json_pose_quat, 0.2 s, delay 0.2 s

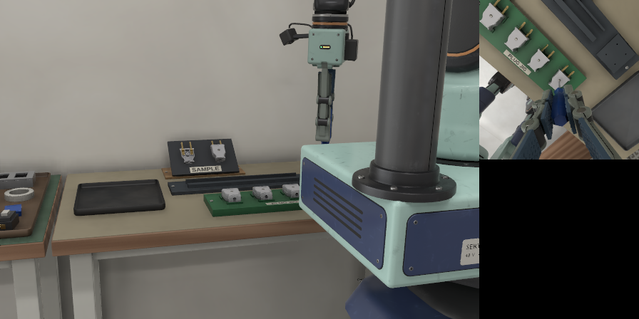R 419 -6 990, 2 0 -100, 86 -51 1, 16. Base. Camera -486 393 1179, 94 -24 -25, -25 -97 1
{"arm": {"position": [0.419, -0.006, 0.990], "rotation": [0.004, 0.870, 0.493, 0.007], "gripper": 0.016}, "base": [0.000, 0.000, 0.000]}

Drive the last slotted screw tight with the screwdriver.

{"arm": {"position": [0.415, -0.006, 0.988], "rotation": [-0.002, 0.550, 0.835, 0.005], "gripper": 0.000}}
